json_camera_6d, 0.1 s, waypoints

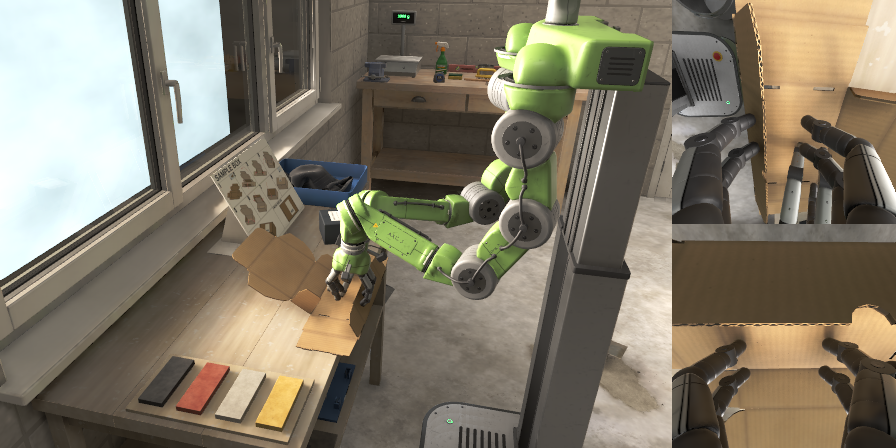R 14 159 1530, -32 82 47, -24 41 -88, 84, tips 19 -49 146, 18 51 147, -18 49 147, -18 -50 147. L 35 182 1414, -4 82 58, -97 -18 18, 50, tips 18 26 147, 18 -40 148, -18 -37 147, -18 26 147. Base. Camera 822, 0 -90 -43
{"right": {"position": [0.014, 0.159, 1.530], "rotation": [0.916, 0.396, -0.065, -0.239, 0.406, -0.882], "gripper": 0.084, "thumb": [0.019, -0.049, 0.146], "index": [0.018, 0.051, 0.147], "middle": [-0.018, 0.049, 0.147], "ring": [-0.018, -0.050, 0.147]}, "left": {"position": [0.035, 0.182, 1.414], "rotation": [-0.251, 0.549, -0.797, -0.967, -0.175, 0.184], "gripper": 0.050, "thumb": [0.018, 0.026, 0.147], "index": [0.018, -0.040, 0.148], "middle": [-0.018, -0.037, 0.147], "ring": [-0.018, 0.026, 0.147]}, "base": [0.000, 0.000, 0.000]}

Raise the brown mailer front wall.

{"right": {"position": [0.019, 0.171, 1.537], "rotation": [0.926, 0.374, -0.059, -0.225, 0.419, -0.879], "gripper": 0.090, "thumb": [0.018, -0.051, 0.147], "index": [0.018, 0.054, 0.148], "middle": [-0.018, 0.050, 0.147], "ring": [-0.018, -0.050, 0.147]}, "left": {"position": [0.021, 0.196, 1.422], "rotation": [-0.251, 0.544, -0.801, -0.967, -0.174, 0.184], "gripper": 0.009, "thumb": [0.018, 0.014, 0.143], "index": [0.018, -0.013, 0.141], "middle": [-0.018, -0.015, 0.142], "ring": [-0.018, 0.009, 0.141]}, "base": [0.000, 0.001, 0.000]}
